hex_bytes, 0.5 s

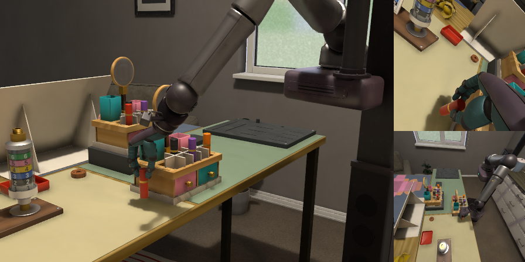R -136 377 1062, 0 100 0, -83 1 56, 15, tips 15 31 124, 24 61 125, 6 62 125, -10 42 56, -22 41 51. Base. Camera 452, 0 24 97, 100 -1 0

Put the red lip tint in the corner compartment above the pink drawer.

6DB7663C17DA7F46D0FE98008008008008008008008008007F48167FC7FC80A7F4800800800
